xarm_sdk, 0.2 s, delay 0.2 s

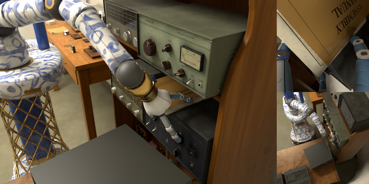R 612 418 118, 1 60 -80, 87 38 30, 142, tips 0 -82 147, 71 41 147, -71 41 147. Camera 1143 2 608, -76 41 -50, 49 87 -3
arm.set_servo_cartesian([611.9, 418.0, 118.4, 159.5, -31.3, 124.8])
arm.set_gripper_position(850)
arm.move_thumb(0.0, -81.9, 146.7)
arm.move_index(70.8, 40.9, 146.7)
arm.move_middle(-70.8, 40.9, 146.7)

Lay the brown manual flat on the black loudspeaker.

arm.set_servo_cartesian([598.1, 399.6, 118.3, 159.7, -30.8, 124.7])
arm.move_thumb(0.0, -81.8, 146.7)
arm.move_index(70.7, 40.8, 146.8)
arm.move_middle(-70.7, 40.8, 146.8)
